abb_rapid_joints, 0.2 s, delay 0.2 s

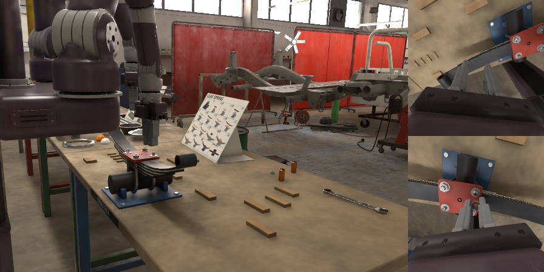R joints -48 28 38 91 1 23 -155, 309 89 182, 0 0 -100, 37 -93 -1, 16. L joints 21 0 46 105 -1 29 127, 337 297 265, -1 0 -100, -55 -84 0, 32. Torso joints 863. Base. Camera -115 -913 425, 51 83 -20, 85 -52 2
T_ROB_R: MoveAbsJ [-47.9,27.6,38.0,91.1,1.0,23.1,-154.6], vmax, fine, tool0;
T_ROB_R: g_MoveTo 16.2;
T_ROB_L: MoveAbsJ [20.9,-0.2,46.3,105.3,-0.6,29.0,126.5], vmax, fine, tool0;
T_ROB_L: g_MoveTo 31.8;
Set_torso [862.5];
Set_base [0.0,0.0,0.0];

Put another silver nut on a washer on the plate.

T_ROB_R: MoveAbsJ [-47.4,30.1,38.0,89.1,1.0,22.8,-155.3], vmax, fine, tool0;
T_ROB_R: g_MoveTo 0.0;
T_ROB_L: MoveAbsJ [20.9,-0.2,46.3,105.2,-0.6,29.1,126.5], vmax, fine, tool0;
Set_base [0.1,-0.1,0.0];
